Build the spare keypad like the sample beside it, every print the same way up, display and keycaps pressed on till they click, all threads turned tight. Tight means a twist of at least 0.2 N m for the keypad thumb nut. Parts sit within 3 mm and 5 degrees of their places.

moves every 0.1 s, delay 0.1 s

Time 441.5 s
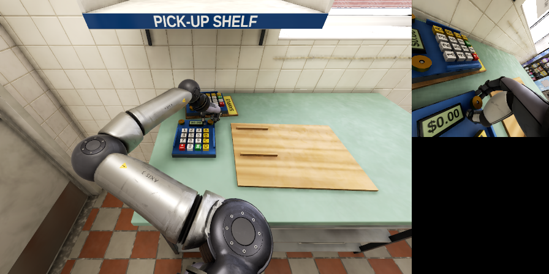C545 R501604379493599508583502556032t513517604i520562605m506562605r492534554e447561298 E433545

R503499498503442501500e535434506
R503499499502442500500
R501499500502442500500e544456522
R500499501502441500500
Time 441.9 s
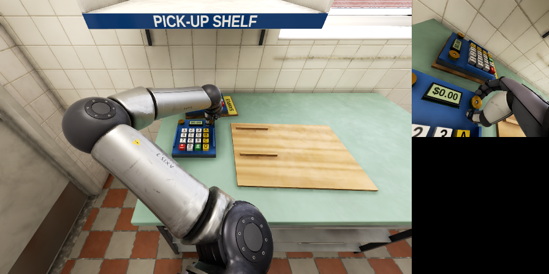C545 R502604379487599504536501593032t513517604i520562605m506562605r492534555e456541298 E433545

R500499501502441499500
R500498500502440498500e545485531
R500498500502441497500
R499499499502441497500
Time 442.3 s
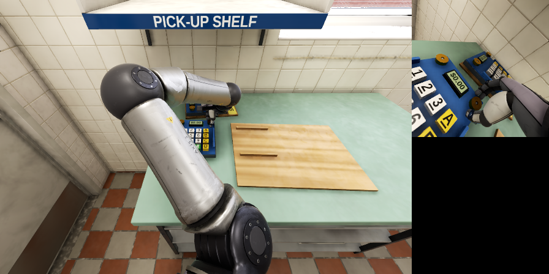C545 R502604379487599496474500597032t513517604i520562605m506562605r492534555e469532307 E433545

R499499499503441497500e538501528
R500499499504442497500
R500499499505443497500
R500499499505447497500e526509520
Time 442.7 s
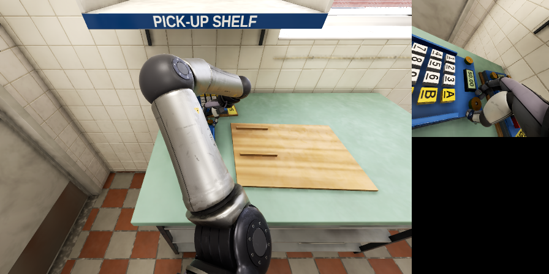C545 R502604379495600494418500557032t513517604i520562605m506562605r492534555e484532317 E433545

R500499498505451498500
R500499498505458498500
R500499498504464499500
R500499499504471499500e509509510
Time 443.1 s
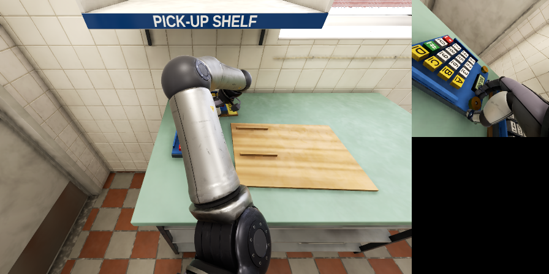C545 R502604379500600498401500512032t513517604i520562605m506562605r492534555e490534321 E433545

R500499499503477500500
hold
hold
R499499499500497500500
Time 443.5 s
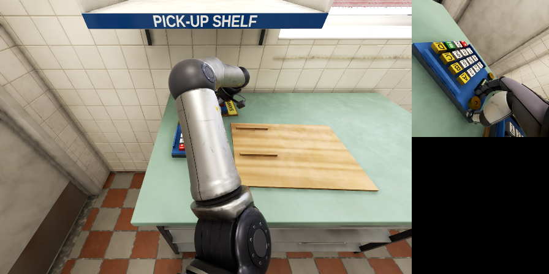C545 R502604379500600500400500492032t513517604i520562605m506562605r492534555e491536323 E433545

hold
hold
R500500499
Rt499503500i500497500m500496500
R500499499500502500500t499504500i500496500m500495500
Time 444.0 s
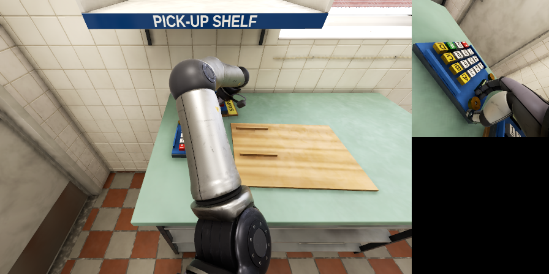C545 R502604379500600500400500491032t513517604i520562605m506562605r492534555e491536323 E433545

R500499499500505500500i500496500m500495500
R500499499500509500500t500503500i500496500m500495500
R500499499500513500500t500503500i500496500
R500499499500517500500t500503500m500499500
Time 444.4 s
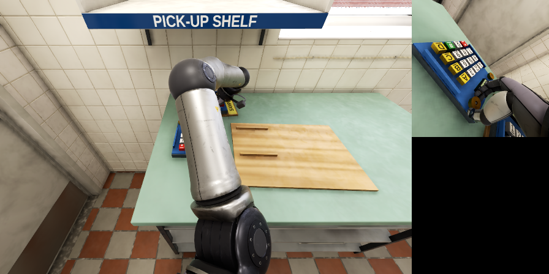C545 R502604379500600500400500495023t512521604i520557605m506556605r492534555e491535323 E433545

R499499499500522500500t501502500i500500499m500498499
R500499499500528500500t501506498i500499499m499496498r500500498e486493489
R499499499501533500500t502510498i499497499m499494498
R499499499501538500500t502511497i499496499r500500497
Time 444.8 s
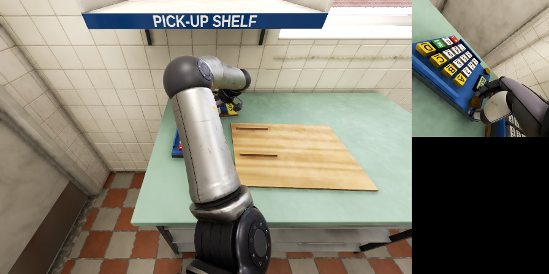C545 R502604379500600500401500516021t512522604i520555604m505555605r492534555e489533320 E433545

R499499499500542500500e474493481
R499499499500546500500t503512497i500496499m500495498r500500498
R499499499500549500500t503513496i500495499r500500498
R499499499500551500500t503514496i500494499m500493497r500500498e463502475
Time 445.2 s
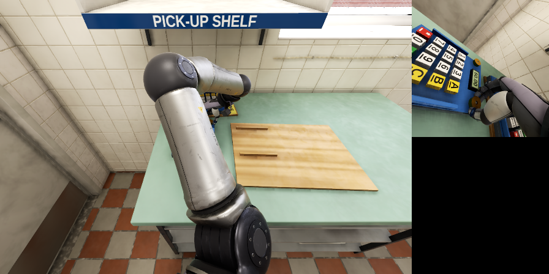C545 R502604379500600500421500561019t512523604i520554604m505554605r492534552e479530313 E433545

R499499499500551500500m500493498r500500498
R499499499500552500500r500500498
R499499499500552500500r500501498e458516474
R499499499500552500500
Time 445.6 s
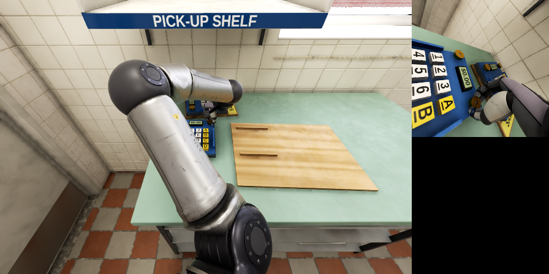C545 R502604379500600500458500591018t512523604i520554605m505554605r492534549e470531307 E433545

R499499499501552500500
R499499499501551500500r500501499e461533479
R499499499501551499500
R499499499500551499500
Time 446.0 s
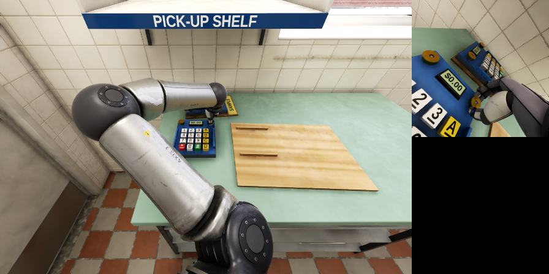C545 R502604379499600500512500599018t512523604i520554605m505554605r492535548e459538299 E433545

R499499499500552499500e471555495
R499499499500552499500
R499499499501552499500
R499499499500553499500e494548513
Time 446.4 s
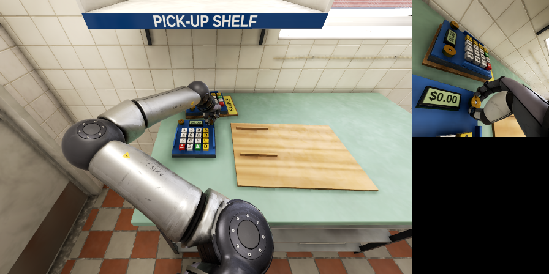C545 R502604379499600500561501579018t512523604i520554605m505554605r492536547e449553297 E433545

R499499499500553499500i498493498
R499499499500551499500e508534525
R500499499500549499500
R500499499500545499500t506513497m500492497
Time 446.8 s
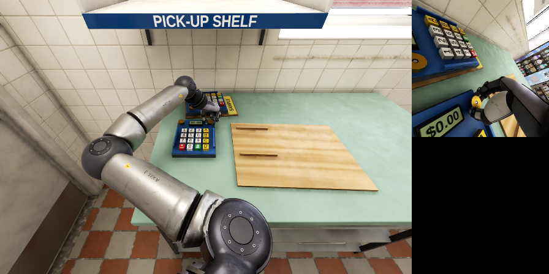C545 R502604379499600500596500530018t510524604i520554605m505555606r492536547e449568303 E433545

R500499499500541500500
R500498498500536500500
R500499498500531500500m499490496e516503520
R500499497500525500500
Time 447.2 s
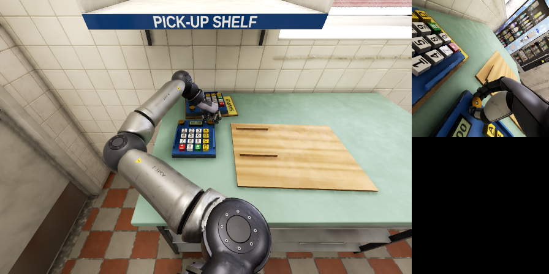C545 R502604379500600501600500491017t512524604i520553605m506556606r492536547e453570309 E433545

R499499497500520500500
R499499497500514500500
hold
hold
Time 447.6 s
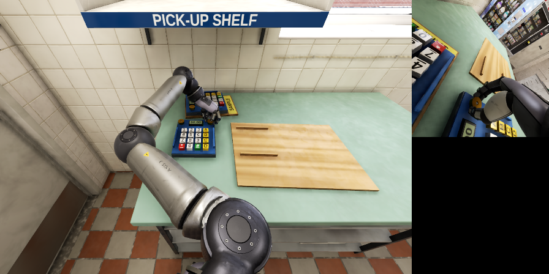C545 R502603379501600501594500467018t511524604i520553605m506556606r492536547e457570314 E433545

hold
hold
hold
R499499497500498501500t503506498i499498499m499494498
R499499497500495501500t500499500i500499500m500499500
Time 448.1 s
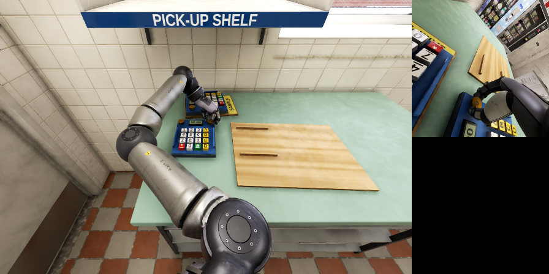C545 R502603379501600501594499466018t511524604i520553605m506556606r492536547e457570314 E433545

R499499496501489500500t500499500i500502500m500501500
R499499497502483500500t500498500i500503500m500503500e488504486
R499499497504476499500t500497500i500504500m500504500
R500499498505469499500t500495500i500505500m500506499r500499502
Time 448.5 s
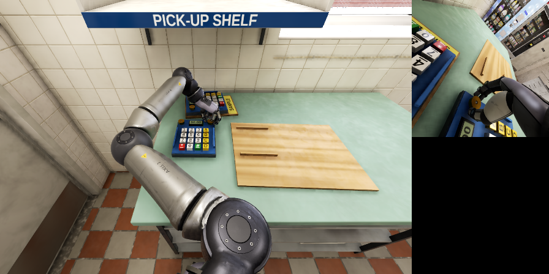C545 R502603379500600502597500476023t511522604i520556605m506558606r492536547e455570312 E433545

R500499498507462500500t501496500i500506500m500504499r500499504
R501499498507456500500i500504500r500499505e480490467
R501499498507450501500r500499505
R502498498506445501500r500499504e490467472
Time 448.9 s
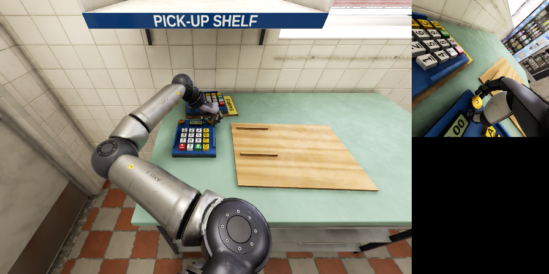C545 R502604379496600509597501524032t512517604i520562605m506563605r492534553e448568301 E433545

R502498498505442501500m500499500
R502498498504441500500e511442490
R502498498502441499500t501499500r500500501
R502499499500441497500e529445510
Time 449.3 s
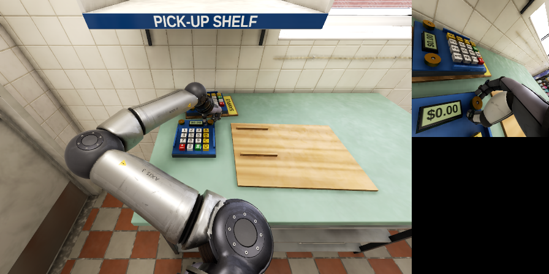C545 R501604379489599509571502571032t512517604i520562605m506562605r492534555e448557297 E433545

R502499499500441495500
R501499500500442494500e533467521
R500498500500445493500
R499498500501449492500
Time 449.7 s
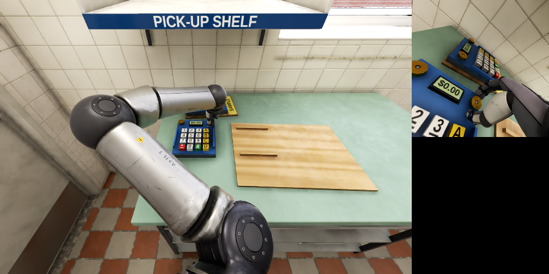C545 R502604379490600501510500599033t513516604i520562605m506562605r492534556e459539302 E433545

R499498500501455493500e523489518
R499499499502462494500
R499499499502469495500
R499499499502476496500
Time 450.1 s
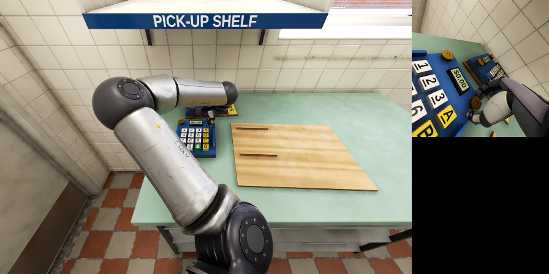C545 R502604379497600499470500596033t513516604i520562605m506562605r492534556e464537306 E433545

R500499499501484497500
hold
hold
hold
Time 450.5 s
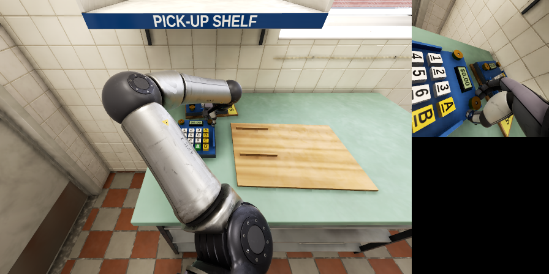C545 R502604379500600500454500589033t513516604i520562605m506562605r492534556e467535308 E433545

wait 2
R500499500t500504500i500496500m500495500
R501499500
Ri500496500m500495500
Rt500503500i500496500m500495500
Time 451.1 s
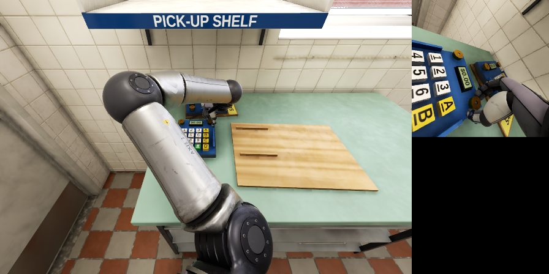C545 R502604379500600500454500589026t513520604i520559605m506558605r492534556e468535309 E433545

Rt500503500i500496500m500495500
Ri500496500m499500500
R500499499t500503500i500501500
R500499499500501500500t500504499i499499499m500496498
R500500499500503500500t501513496i499493498m500491497r500500498
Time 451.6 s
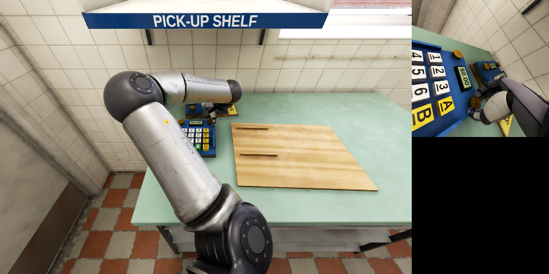C545 R502604379500600500454500589022t513522604i520556605m505556605r492534556e468535309 E433545

R500500499500506500500t501513496i499492498
R500500499501508500500t501515496i499492498m499492497r500500497
R500500499501510500500t501516495i499492498m499492497
R500500499500510500500t502517495i499491498m500491497r500500498
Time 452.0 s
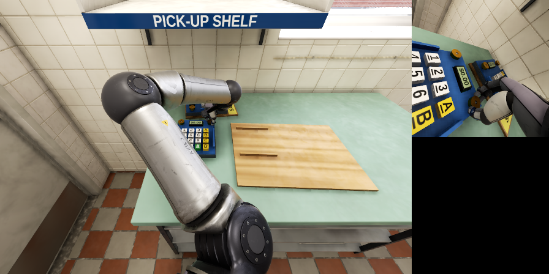C545 R502604379500600500459500591018t512524604i520555605m505553605r492534553e467536308 E433545

R500501499500510500500t503518495i498490498r500500498e491506496
R500501499500510500500t503518494i498490497m500491497r500500498
R500501499500510500500t503520493i498489497m499490496r500500498
R500501499500510500500t504523492i498488496m499488495r500500498
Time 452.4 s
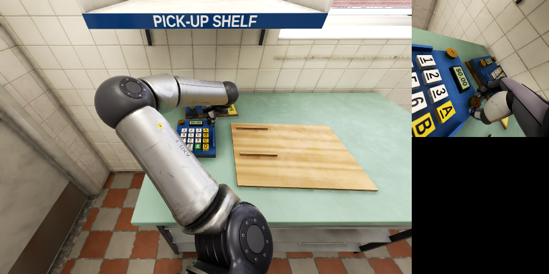C545 R502604379500600500468500595017t511524604i520554605m505553605r492534551e465537307 E433545

R500501499500510500500t505524491i498487496r500500498
R500501499500510500500t506524491r500501498
R500501499500511500500i498488496
R500501499500511500500t507524491
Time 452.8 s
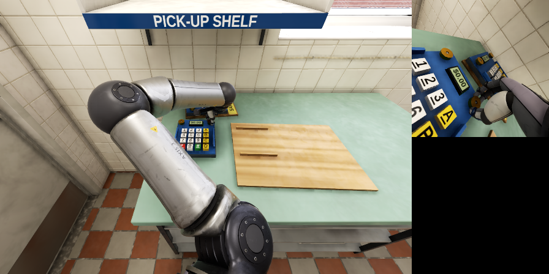C545 R502604379500600501479499598016t510524604i520553605m504552605r492534548e462538305 E433545

R500501499500511500500
R500502499500510500500t509524491m500488495r500501499
R500502499500510500500
R500502499499510500500
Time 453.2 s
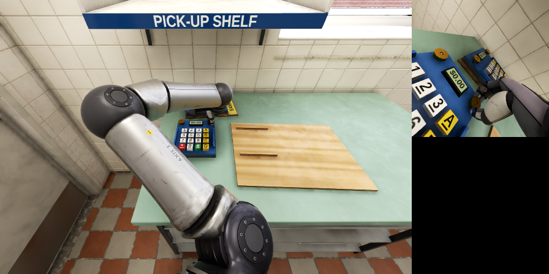C545 R502604379500600501489499599016t509524604i521553605m505553605r492535547e460539303 E433545

R500501499499511500500t511524491e492508497
R500502499499511500500
R500502499500511500500
R500502499500511500500t512525490
